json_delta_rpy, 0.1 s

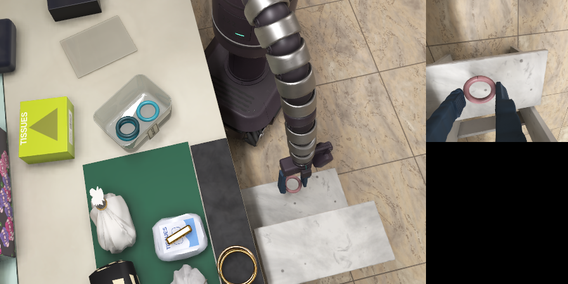R 386 449 338, 6 23 -97, -75 65 11, 66. Camera 893 409 1876, -29 -19 -94, -53 85 -1

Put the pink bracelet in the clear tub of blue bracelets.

{"arm": {"position": {"x": 0.2, "y": -2.0, "z": 4.3}, "rotation": {"roll": 0.1, "pitch": 0.0, "yaw": 0.2}, "grip": 0.43}}
